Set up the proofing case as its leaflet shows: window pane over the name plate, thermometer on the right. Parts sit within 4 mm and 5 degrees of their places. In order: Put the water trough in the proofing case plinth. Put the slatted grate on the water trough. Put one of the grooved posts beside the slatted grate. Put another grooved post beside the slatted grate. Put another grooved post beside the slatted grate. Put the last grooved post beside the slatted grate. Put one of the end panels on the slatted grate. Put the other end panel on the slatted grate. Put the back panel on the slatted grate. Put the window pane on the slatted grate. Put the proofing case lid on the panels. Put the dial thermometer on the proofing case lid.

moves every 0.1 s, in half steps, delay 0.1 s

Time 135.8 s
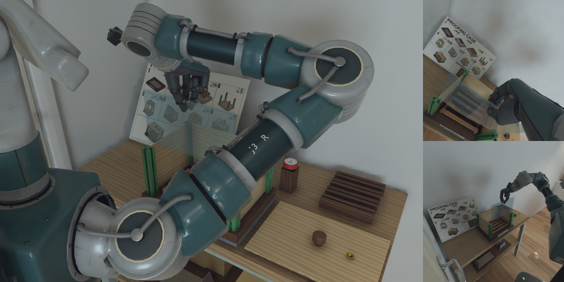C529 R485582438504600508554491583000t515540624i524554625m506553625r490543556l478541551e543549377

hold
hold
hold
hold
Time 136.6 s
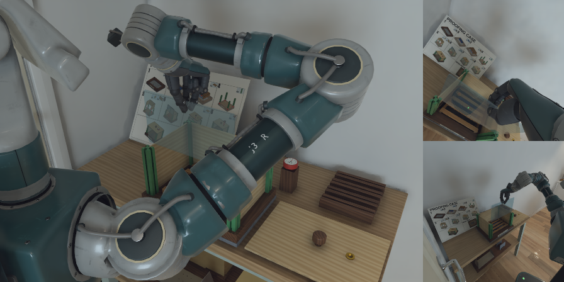C529 R485583438505600507555492583000t515540624i524554625m506553625r490543556l478541551e542548377

Rt502517493i498494498
hold
hold
R498498498i498492497
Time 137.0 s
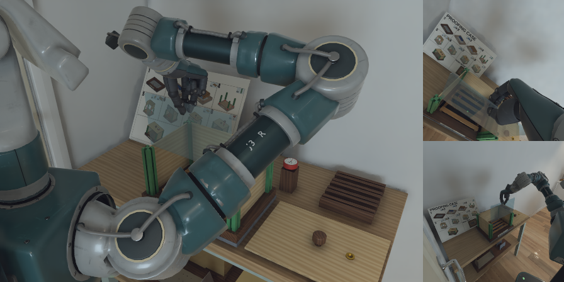C529 R484584438506600506556492583000t515540624i524555625m506553625r490543556l478541551e541548378

hold
hold
R498502498500496502500
R500504498500492504500
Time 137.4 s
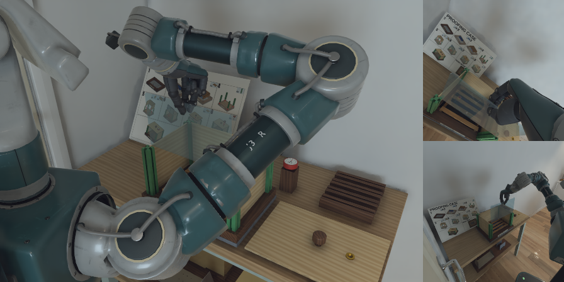C529 R484584438505600506556492583000t515540624i524554625m506553625r490543556l478541551e541548378

R500508496500492502500
R498510498
R496512498
R496514498
